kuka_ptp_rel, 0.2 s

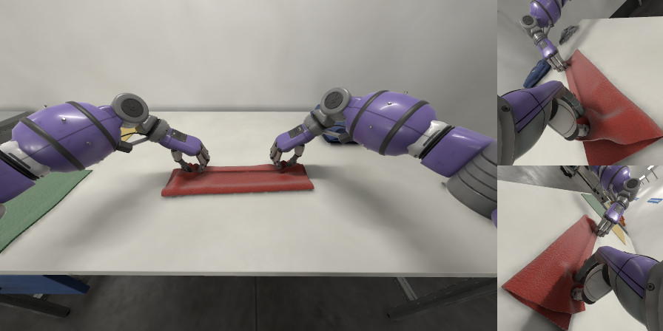R joints 118 35 -81 68 113 -69 -71, 628 -119 823, 15 1 -99, -7 100 0, 17, tips 15 31 125, 21 63 125, 4 63 126, -12 63 121. L joints 111 46 -71 79 106 -69 -63, 608 172 823, 16 -1 -99, -7 100 -2, 21, tips 15 -29 124, 21 -65 125, 4 -65 125, -13 -65 122. Torso joints 276. Base. Head 0 40. Camera 209 0 1167, 77 0 -64, 0 -100 0

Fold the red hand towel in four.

R: PTP_REL {A1 -0.08, A2 0.07, A3 0.06, A4 -0.13, A5 0.02, A6 -0.07, A7 -0.21}
R: GRIP(25.0)
R: SET_thumb({thumb_x 0.8, thumb_y -3.7, thumb_z 0.1})
R: SET_index({index_x -0.1, index_y 3.3, index_z 0.1})
R: SET_middle({middle_x 0.0, middle_y 1.7, middle_z 0.2})
R: SET_ring({ring_x 0.0, ring_y 1.1, ring_z 0.0})
L: PTP_REL {A1 -0.09, A2 0.23, A3 0.11, A4 -0.01, A5 0.10, A6 -0.12, A7 -0.24}
L: GRIP(31.4)
L: SET_thumb({thumb_x -0.3, thumb_y 5.2, thumb_z -0.6})
L: SET_index({index_x 0.0, index_y -4.7, index_z -0.3})
L: SET_middle({middle_x 0.0, middle_y -2.3, middle_z -0.2})
L: SET_ring({ring_x 0.0, ring_y -3.3, ring_z 0.0})
